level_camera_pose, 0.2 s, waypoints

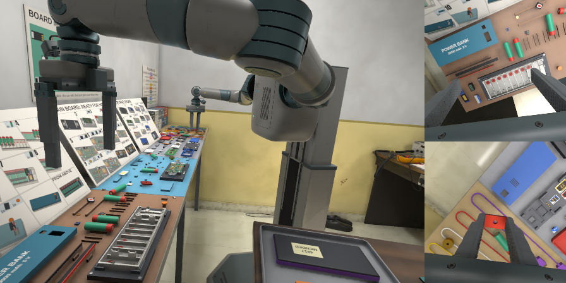R -107 276 1653, 0 100 1, -84 0 -54, 37. L -244 137 451, 1 100 0, 28 0 96, 128. Base. Camera 352, 2 21 98, 100 -7 0
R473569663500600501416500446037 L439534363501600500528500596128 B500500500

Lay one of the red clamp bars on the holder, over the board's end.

R470569643500600500422500438027
